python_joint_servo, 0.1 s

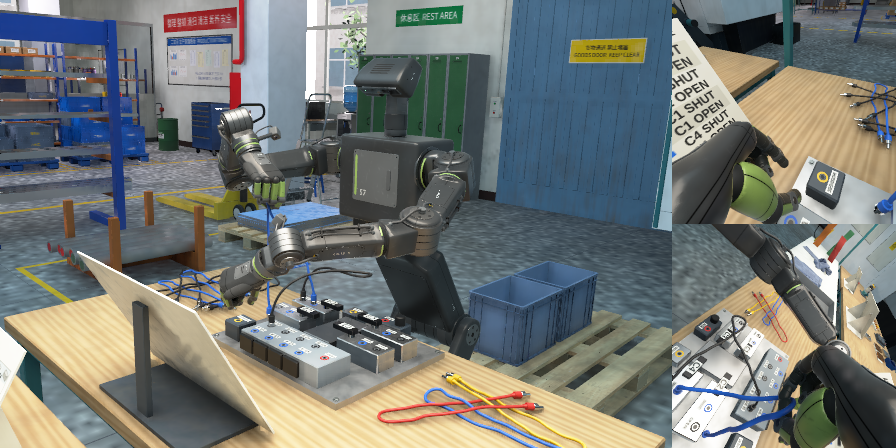R joints 82 16 -53 82 94 -89 -26, 484 18 315, -1 0 -100, 0 100 0, 0, tips 16 40 106, 20 49 108, 6 45 63, -10 43 56, -22 42 51. L joints 73 24 -74 54 114 -60 -15, 592 53 133, -37 -41 -83, -74 68 0, 16, tips 15 -26 124, 15 -71 126, 6 -44 74, -10 -40 66, -21 -39 59. Torso joints 453. Base. Camera 1358 1113 612, -69 -69 -23, -71 70 3
right.servo_j([1.430, 0.278, -0.928, 1.424, 1.632, -1.561, -0.452])
right.gripper.move(0.000)
right.move_thumb(0.016, 0.040, 0.106)
right.move_index(0.020, 0.049, 0.108)
right.move_middle(0.006, 0.045, 0.063)
right.move_ring(-0.010, 0.043, 0.056)
right.move_little(-0.022, 0.042, 0.051)
left.servo_j([1.267, 0.425, -1.286, 0.950, 1.982, -1.050, -0.265])
left.gripper.move(0.016)
left.move_thumb(0.015, -0.026, 0.124)
left.move_index(0.015, -0.071, 0.126)
left.move_middle(0.006, -0.044, 0.074)
left.move_ring(-0.010, -0.040, 0.066)
left.move_little(-0.021, -0.039, 0.059)
torso.move(0.453)
base.move(0.000, 0.000, 0.000)

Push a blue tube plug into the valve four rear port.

right.servo_j([1.414, 0.328, -0.910, 1.443, 1.648, -1.581, -0.479])
right.move_thumb(0.018, 0.045, 0.103)
right.move_index(0.022, 0.042, 0.103)
right.move_middle(0.006, 0.044, 0.063)
right.move_ring(-0.011, 0.042, 0.056)
right.move_little(-0.021, 0.042, 0.051)
left.servo_j([1.279, 0.344, -1.287, 0.905, 1.965, -1.089, -0.314])
left.move_index(0.015, -0.070, 0.126)
